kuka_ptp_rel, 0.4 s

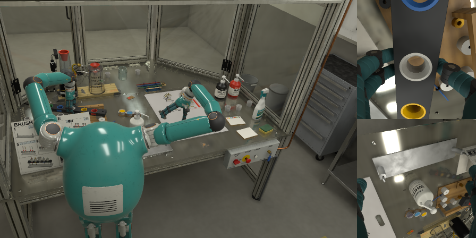R joints 74 132 -58 121 143 -83 -90, 244 -380 343, 4 41 -91, -20 90 39, 126, tips 0 -75 146, 12 74 147, -12 74 147. L joints 111 51 -113 72 -59 70 20, 561 225 185, 0 0 -100, 98 -21 0, 43, tips 0 30 145, 12 -31 146, -12 -31 146. Torso joints 487. Base. Camera -1117 -80 1334, 79 -19 -58, -16 -98 11

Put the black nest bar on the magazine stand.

R: PTP_REL {A1 0.11, A2 0.15, A3 0.05, A4 -0.02, A5 0.09, A6 -0.05, A7 -0.09}
L: PTP_REL {A1 3.53, A2 -3.24, A3 3.79, A4 -0.58, A5 0.53, A6 4.95, A7 -11.54}
L: GRIP(28.6)
